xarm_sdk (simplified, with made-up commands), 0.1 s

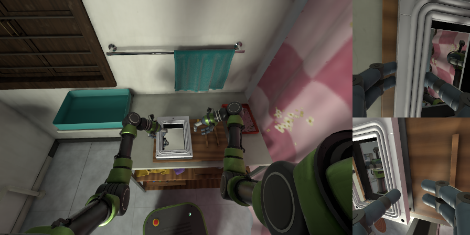R 519 -239 900, 6 38 -92, -15 -91 -39, 30, tips 0 -24 145, 12 23 146, -12 23 146. L 569 -5 845, 10 -26 -96, -18 -96 24, 36, tips 0 26 144, 12 -27 146, -12 -27 146. Base. Head -11 54. Camera 106 -15 1662, 57 -12 -81, -20 -98 0
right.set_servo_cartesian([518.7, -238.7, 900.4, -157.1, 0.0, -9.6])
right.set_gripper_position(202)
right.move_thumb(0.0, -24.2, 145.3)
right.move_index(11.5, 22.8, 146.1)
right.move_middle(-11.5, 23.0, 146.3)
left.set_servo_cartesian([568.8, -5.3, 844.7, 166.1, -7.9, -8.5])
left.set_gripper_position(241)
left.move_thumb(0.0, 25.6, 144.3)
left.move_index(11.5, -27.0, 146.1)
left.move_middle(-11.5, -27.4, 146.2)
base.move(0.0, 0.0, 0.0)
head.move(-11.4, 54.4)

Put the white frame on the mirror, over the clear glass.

right.set_servo_cartesian([518.7, -238.8, 900.4, -157.1, 0.0, -9.6])
right.set_gripper_position(204)
right.move_thumb(0.0, -23.7, 145.2)
right.move_index(11.5, 23.1, 146.2)
right.move_middle(-11.5, 22.7, 146.3)
left.set_servo_cartesian([568.8, -5.7, 833.9, 166.0, -8.0, -8.5])
left.set_gripper_position(143)
left.move_thumb(0.0, 1.4, 135.1)
left.move_index(11.5, -5.1, 139.1)
left.move_middle(-11.5, -5.5, 139.3)
base.move(0.0, -0.1, 0.0)
